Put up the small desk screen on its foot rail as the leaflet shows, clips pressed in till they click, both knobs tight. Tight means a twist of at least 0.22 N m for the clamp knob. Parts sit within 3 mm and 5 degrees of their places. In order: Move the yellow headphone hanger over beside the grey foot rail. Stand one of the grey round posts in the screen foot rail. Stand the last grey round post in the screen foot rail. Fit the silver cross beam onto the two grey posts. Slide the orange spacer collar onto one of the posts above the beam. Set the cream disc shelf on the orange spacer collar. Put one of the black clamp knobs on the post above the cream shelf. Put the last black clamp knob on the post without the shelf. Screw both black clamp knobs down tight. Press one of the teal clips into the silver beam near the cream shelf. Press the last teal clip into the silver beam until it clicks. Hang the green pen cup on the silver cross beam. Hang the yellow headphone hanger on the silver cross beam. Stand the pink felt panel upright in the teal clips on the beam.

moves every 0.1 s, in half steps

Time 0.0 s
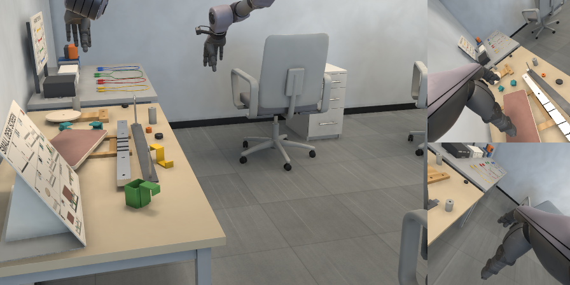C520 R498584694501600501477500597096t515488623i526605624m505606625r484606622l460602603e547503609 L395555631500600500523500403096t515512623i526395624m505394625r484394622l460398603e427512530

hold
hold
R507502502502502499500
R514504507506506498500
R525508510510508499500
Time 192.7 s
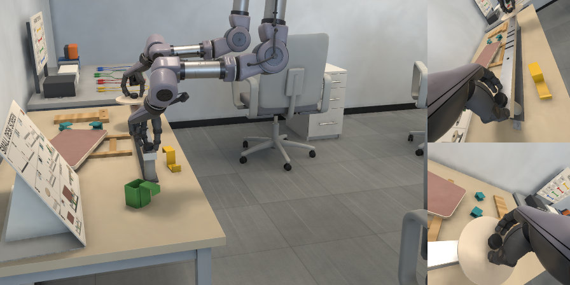C520 R419613703500600499407500536046t515516624i523577625m505577625r489540566l473538559e523560698 L452620573500600501570500428047t515484625i523423626m505422626r489460566l473462559e541558578

R500492500500494500500 L500492500
R500486500500486500500 L500484500
R500480500500476500500 L502474499
R502474501500466500500 L502464499500498500500
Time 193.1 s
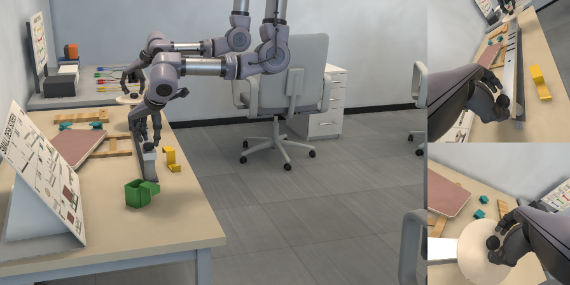C520 R419610703500600499403500523046t515516624i523577625m505577625r489540566l473538559e524560699 L452616573500600501570500428047t515484625i523423626m505422626r489460566l473462559e542558578

R503472503502458499500 L503460497500492500500
R505472511503462497500 L507456494500486500500
R509476520507476496500 L510452491500482500500
R518482530513494495500 L512452489500476500500
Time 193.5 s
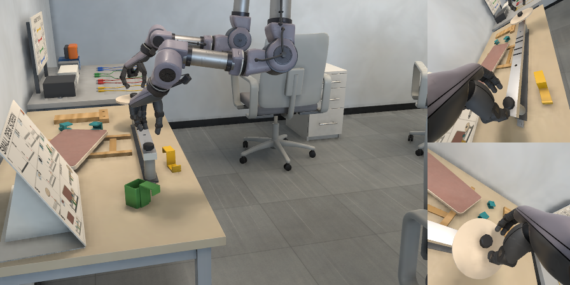C520 R421605707502600503400502501046t515516624i523577625m505577625r489540566l473538559e525561705 L453606571500600501577500437047t515484625i523423626m505422626r489460566l473462559e547557575

R525492541517514493500 L517458485499470498500
R530498552521532492500 L521464484500464500500
R535502563527544491500 L523468484500458500500
R536504567529552490500 L524472481500456500500
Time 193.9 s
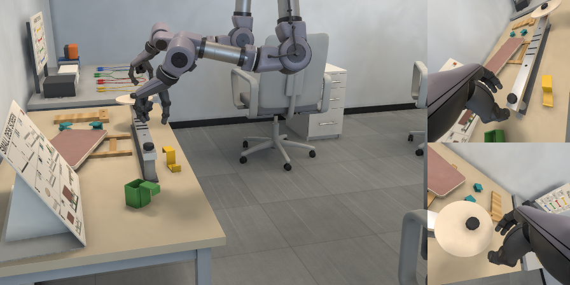C520 R428604719510598517403506525046t515516624i523577625m505577625r489540566l473538559e527561705 L458599568500600501592500460047t515484625i523423626m505422626r489460566l473462559e556556573

R534504568531554492500 L522474482500456500500
R535502569531556492500 L522476482498456501500
R535504569530554490500 L523476484498456501500
R534504568530554490500 L521478484500460500500
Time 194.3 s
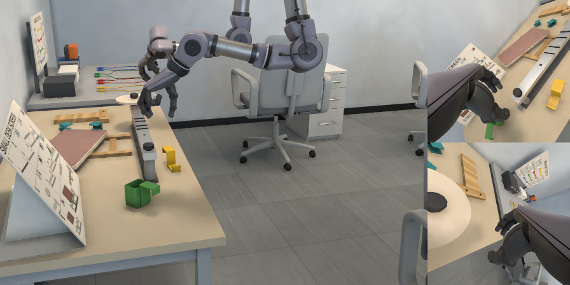C520 R436605732524593529418503557046t515516624i523577625m505577625r489540566l473538559e525561706 L462594564500600500599500487047t515484625i523423626m505422626r489460566l473462559e565555575

R532504566529552492500 L517480485500464500500
R528502559525546493500 L515482486498470499500
R524502552523540494500 L512486491498476499500
R518502539517530495500 L509490494500484500500
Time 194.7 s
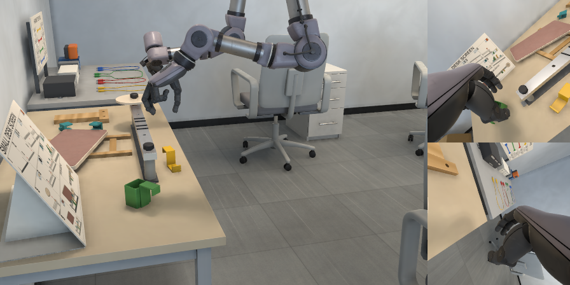C520 R443605746541585535444493583046t515516624i523577625m505577625r489540566l473538559e519560710 L465590561500600500599500512047t515484625i523423626m505422626r489460566l473462559e568555577

R512502524511518495500 L505494495500490500500
R505500513505510497500 L503496497500494500500
R502500506
hold
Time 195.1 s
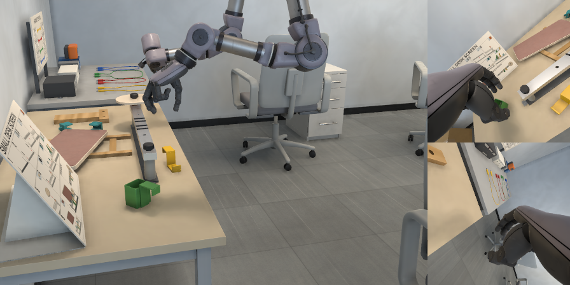C520 R444605748544583535449491586046t515516624i523577625m505577625r489540566l473538559e517560712 L466589561500600500599500516047t515484625i523423626m505422626r489460566l473462559e569555578

hold
hold
L500500500 B501499503
B504496512
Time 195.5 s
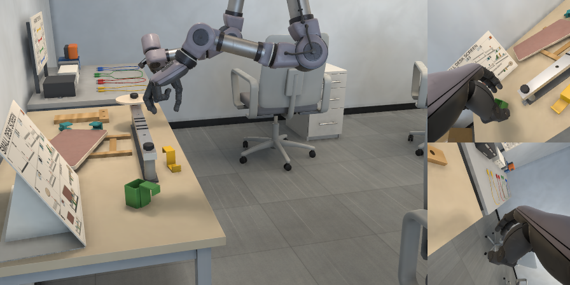C520 R444605748544583535449491585046t515516624i523577625m505577625r489540566l473538559e516560712 L466589561500600500599500516047t515484625i523423626m505422626r489460566l473462559e569555578

B508493525
B513489539
B518486552
L498500501 B522483561
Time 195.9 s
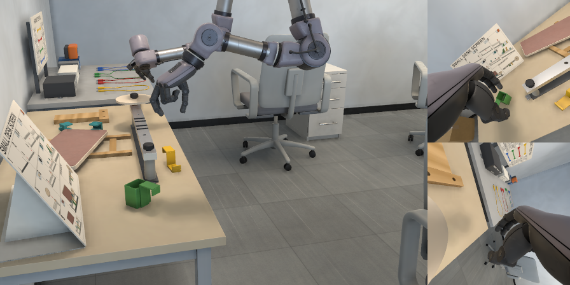C520 R427605738539583540439491578046t515516624i523577625m505577625r489540566l473538559e505560712 L472589555500600500596500528047t515484625i523423626m505422626r489460566l473462559e571555583

B524481570
B526480575
B527480577
B527480577
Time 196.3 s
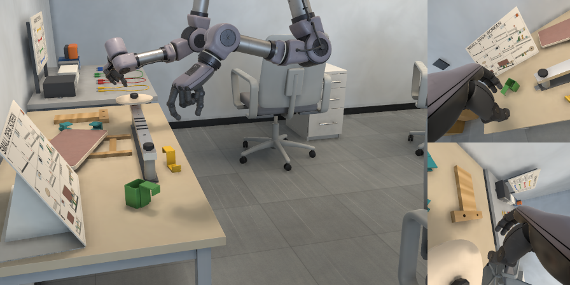C520 R400605715530583548423491563046t515516624i523577625m505577625r489540566l473538559e483560707 L484589547500600500588500548047t515484625i523423626m505422626r489460566l473462559e575555596

B526481573
B524482570
B520484560
L502500499499500498500 B517486550
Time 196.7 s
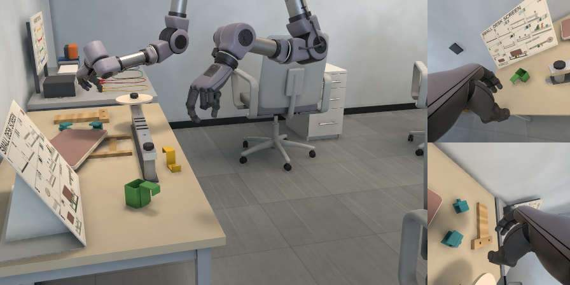C520 R381605690520583553412491547046t515516624i523577625m505577625r489540566l473538559e463560698 L496589541500600500577500564047t515484625i523423626m505422626r489460566l473462559e575555608

B513489539
B509493526
B504497512
hold
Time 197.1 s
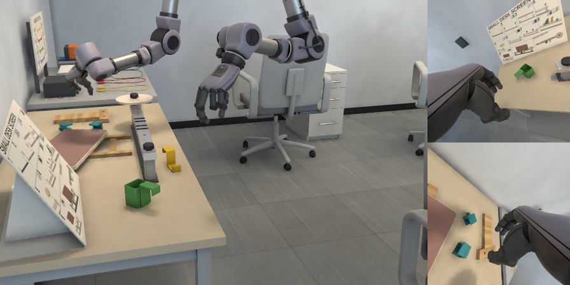C520 R375605681517583554409491541046t515516624i523577625m505577625r489540566l473538559e455560693 L500589540500600500572500569047t515484625i523423626m505422626r489460566l473462559e575555613

hold
hold
R498500499501500502500
hold
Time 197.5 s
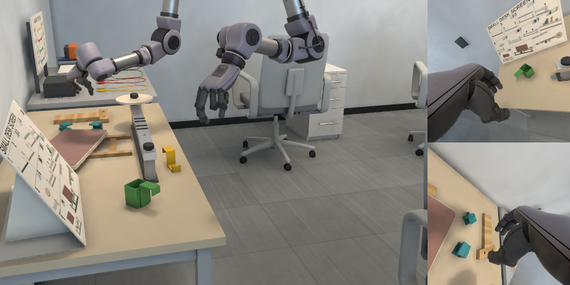C520 R375605682516583554409491541046t515516624i523577625m505577625r489540566l473538559e455560693 L500589540500600500572500569047t515484625i523423626m505422626r489460566l473462559e575555613

hold
Rt500500501
Rt499498501i500503501m500497499
Rt500491502i501511502m500484491
Rt500481500i502520501m500472475
Rt500477498i502521499m500471457
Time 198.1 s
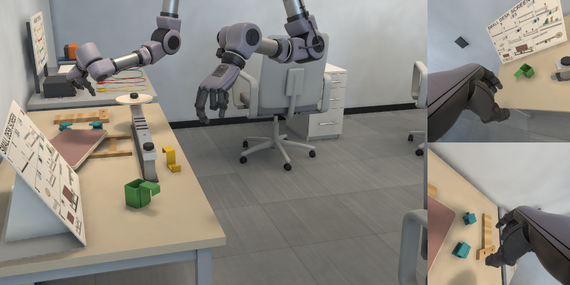C520 R375605681516583554409491541053t515507626i524589627m505560614r489540566l473538559e455560693 L500589540500600500572500569047t515484625i523423626m505422626r489460566l473462559e574555613

Rt500481497i501516497m500483463
Ri501508498m500495481
Rm500499493
Rm500500496
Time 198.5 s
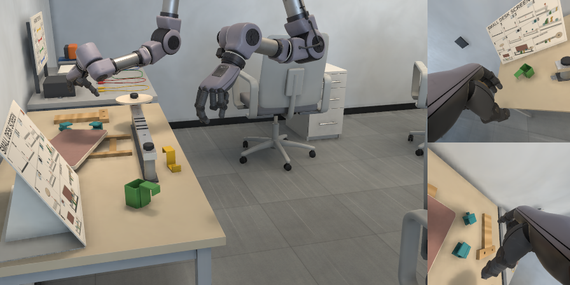C520 R375605681516583554409491541071t515488623i526605624m505543577r489540566l473538559e455560693 L500589540500600500572500569047t515484625i523423626m505422626r489460566l473462559e574555613

hold
hold
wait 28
R502512506t500508501i499495501
R503528512t500511502i499491501
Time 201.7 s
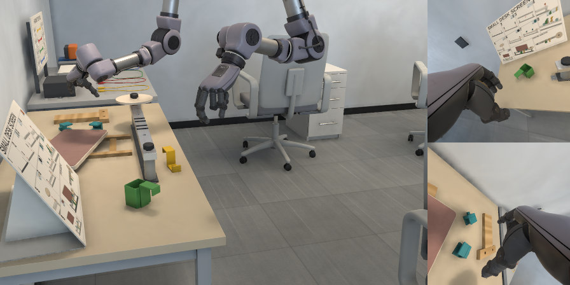C520 R375607682516583554409491541065t515492623i526602625m505543575r489540566l473538559e455560693 L500589540500600500572500569047t515484625i523423626m505422626r489460566l473462559e574555613

R508552523t500513501i499489501
R510574530t500511500i499490500
R512594538t500511500i499490500
R511602541t500506500i499490500
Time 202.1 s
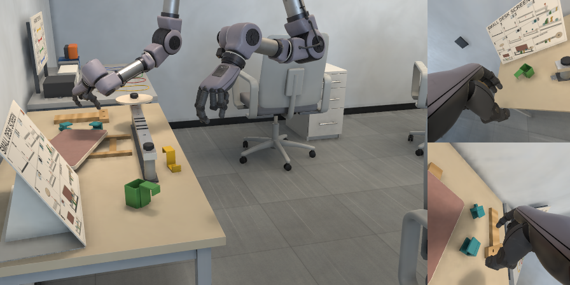C520 R378624689516582554410491541044t515507624i524588626m505543575r489540566l473538559e456560696 L500589540500600500572500569047t515484625i523423626m505422626r489460566l473462559e574555613

R513600540t500506500i499495500
R511586532i500495500
R508566523t500508500i499494500m500500499
R505546517t500500501i500499500
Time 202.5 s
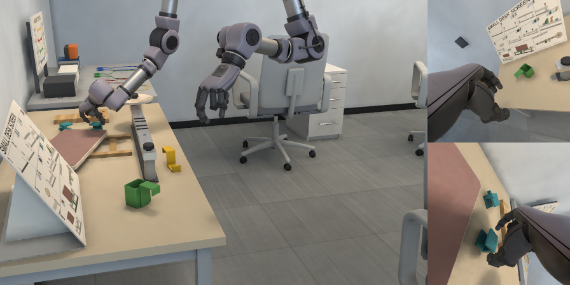C520 R380640695516582554410491542034t515513624i523580626m505543574r489540566l473538559e453560696 L500589540500600500572500569047t515484625i523423626m505422626r489460566l473462559e574555613

R503528510t500503500i500496500
R502516506t500498500i500501500
R501506502i500501500
hold
hold
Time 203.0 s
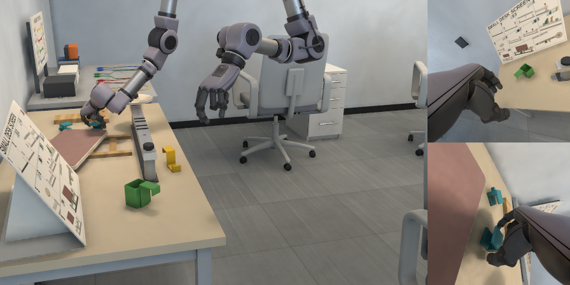C520 R380643696516583554409491541036t515512624i524581626m505543574r489540566l473538559e452560696 L500589540500600500572500569047t515484625i523423626m505422626r489460566l473462559e574555613

hold
R501502502499500498500t500503500i500496500
R501506502499502498500t500505500i499495500
R499504502i500495500
Rt500504500i500495500
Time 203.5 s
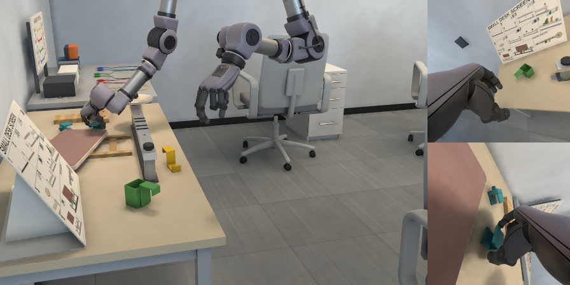C520 R380644697517583554410491542030t515516624i523577626m505543574r489540566l473538559e452560695 L500589540500600500572500569047t515484625i523423626m505422626r489460566l473462559e574555613

R500500500t500503500i500495500
Rt500503500i500495500
Rt500504500i500495500
Rt500504500i500494500
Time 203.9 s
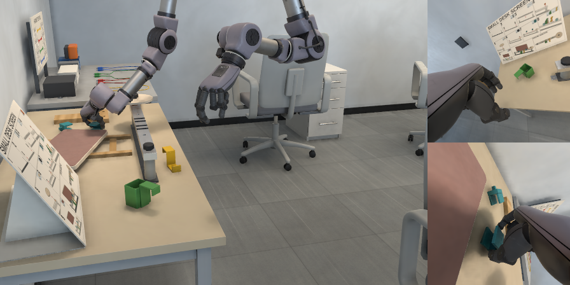C520 R380644697517583554410491542023t515519625i523571626m505543574r489540566l473538559e452560695 L500589540500600500572500569047t515484625i523423626m505422626r489460566l473462559e574555613

Rt500505499i499494499
Rt502519496i499482494m500500498r500500498l500500499
Rt503531490i498471488m500500497r500500497l500500497
Rt504535488i497468486m500500497
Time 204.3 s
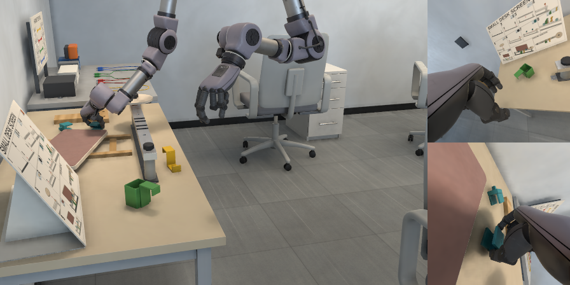C520 R380644697517583554410491542020t513521624i522568625m505543572r489540563l473538557e452560695 L500589540500600500572500569047t515484625i523423626m505422626r489460566l473462559e574555613

R500498500t505536488i497467486m500500497r500500497l500500498
R500490500t507535488i497467485m500500497r500500497l500500498
R500476500m500500497l500500498
R500456500t509535488m500500497r500500497l500500498
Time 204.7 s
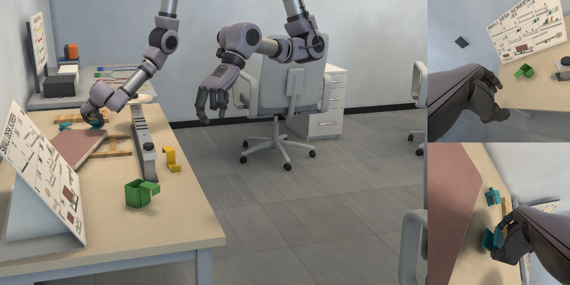C520 R380641697517583553410491542019t511522624i522568625m505543568r489540560l473538554e453560697 L500589540500600500572500569047t515484625i523423626m505422626r489460566l473462559e574555613

R501434502
R498410501t509535488m500500497r500501497l500501498
R500396500
R502392499499496498500
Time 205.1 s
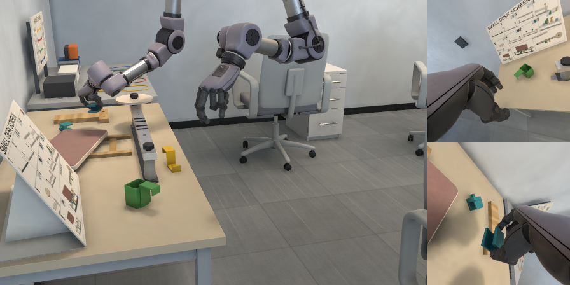C520 R380621697517583553410491542020t512521624i522568625m505543565r488541557l473539552e459561704 L500589540500600500572500569047t515484625i523423626m505422626r489460566l473462559e575555613

R506396498497494495500t509535487m500501498r500501499l500501499
R513414495491488488500
R520434489483480484500
R529458484475470477500
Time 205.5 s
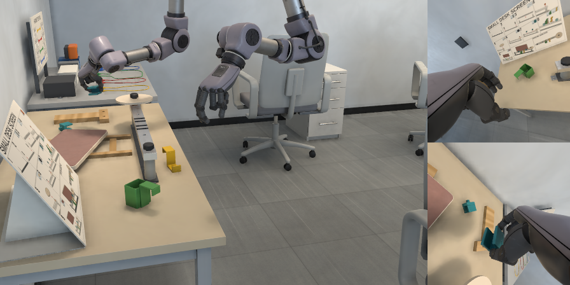C520 R383605695518586547405503531020t514521624i522569625m505544563r488542556l472539552e463560712 L500589540500600500572500569047t515484625i523423626m505422626r489460566l473462559e575555613

R534478481470464471500
R538490478467460467500
R538496478467460467500
R541498477464458466500
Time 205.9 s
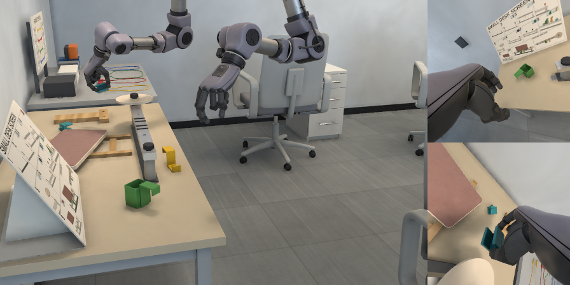C520 R390603690525591534403526503020t514521624i522569625m505544563r488542556l472540552e466558723 L500589540500600500572500569047t515484625i523423626m505422626r489460566l473462559e575555613

R540500477462458466500
R540500477462458466500
R539500475462458465500
R539500475462458465500
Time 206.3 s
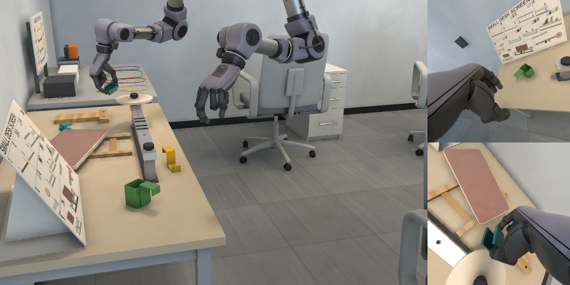C520 R401603684541589519420545460020t514521624i522569625m505544563r488542556l472540552e460551740 L500589540500600500572500569047t515484625i523423626m505422626r489460566l473462559e575555613

R539500475462460465500
R539500475462460466500
R538500473462458465500
R537502474462458465500
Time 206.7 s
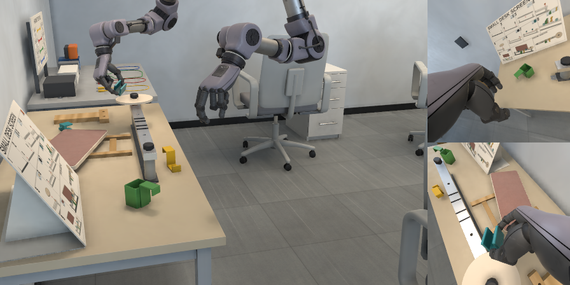C520 R410603678557581512449546427020t514521624i522569625m505544563r488542556l472540552e449542752 L500589540500600500572500569047t515484625i523423626m505422626r489460566l473462559e575555613

R535502474464460466500
R537502474464460466500
R538502473462460465500
R536506472464460466500
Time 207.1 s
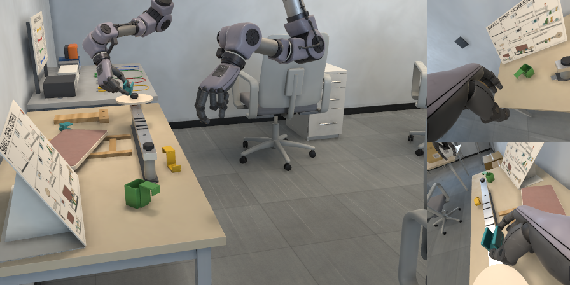C520 R419602673572569511484532406020t514521624i522569625m505544563r488542556l472540552e443543748 L500589540500600500572500569047t515484625i523423626m505422626r489460566l473462559e574555613

R534512472467462467500
R529526476472468472500t508535488i497466485m500501500r500501499l500501499
R522538482478474479500
R517546487484482486500
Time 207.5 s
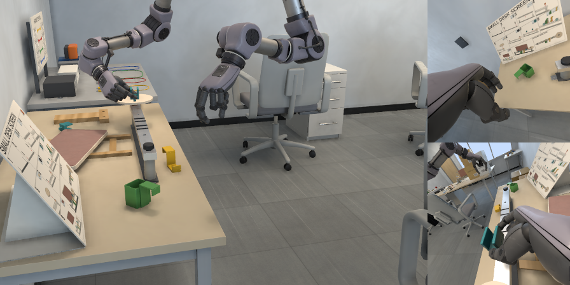C520 R425607669580559516508515401021t515521624i522569625m505545563r488543555l472540551e443551733 L500589540500600500572500569047t515484625i523423626m505422626r489460566l473462559e574555613

R512548491489488490500
R505540497
R502526499
R500514500
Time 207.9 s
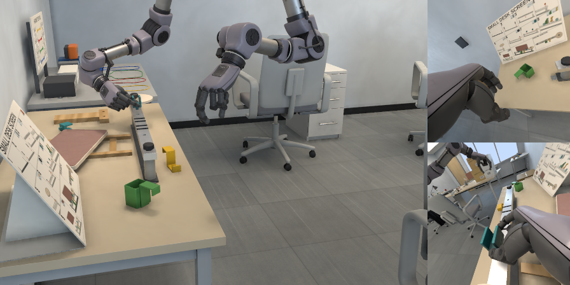C520 R426615668581556517514510401021t515521624i522569625m505545563r488543555l472540551e443554724 L500589540500600500572500569047t515484625i523423626m505422626r489460566l473462559e574555613

R500508500
hold
R498500501
hold
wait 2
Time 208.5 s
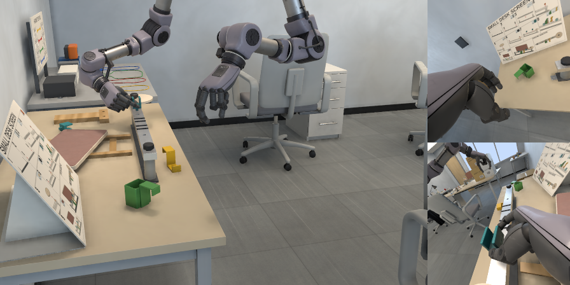C520 R426616667581556517514510401021t515521624i522569625m505545563r488543555l472540551e443554723 L500589540500600500572500569047t515484625i523423626m505422626r489460566l473462559e574555613

R502504499502500499500
R502508499502500501500
R504512499502500501500
R502516499502500501500
